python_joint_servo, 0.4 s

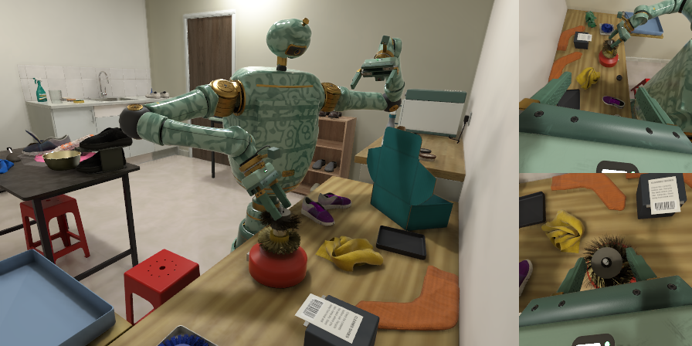R joints 61 75 -70 130 -137 55 11, 454 -246 191, 52 37 -77, 58 -81 0, 68. L joints 71 74 -12 134 -81 93 -32, 313 201 505, 30 -74 -60, -94 -32 -8, 110. Torso joints 343. Base. Camera 1029 -669 527, -81 49 -32, 51 86 3
right.servo_j([1.068, 1.313, -1.229, 2.263, -2.388, 0.961, 0.185])
right.gripper.move(0.068)
left.servo_j([1.241, 1.290, -0.212, 2.336, -1.419, 1.628, -0.565])
left.gripper.move(0.110)
torso.move(0.343)
base.move(0.000, 0.000, 0.000)

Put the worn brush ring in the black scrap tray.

right.servo_j([1.067, 1.312, -1.229, 2.260, -2.387, 0.960, 0.183])
right.gripper.move(0.046)
